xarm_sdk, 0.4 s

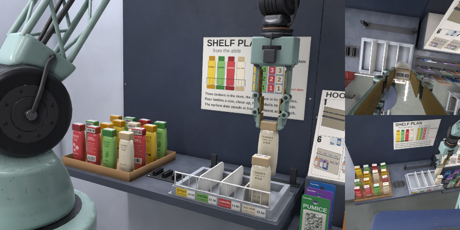R 694 -238 261, 0 0 -100, 0 -100 0, 49. Base. Camera -309 -500 453, 84 51 -18, 52 -86 2
arm.set_servo_cartesian([694.0, -237.7, 260.8, -179.9, 0.0, -0.1])
arm.set_gripper_position(235)
base.move(0.0, 0.0, 0.0)

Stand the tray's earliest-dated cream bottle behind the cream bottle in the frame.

arm.set_servo_cartesian([691.5, -236.1, 240.4, -180.1, 0.1, -0.1])
arm.set_gripper_position(208)
base.move(-0.1, 0.0, 0.0)
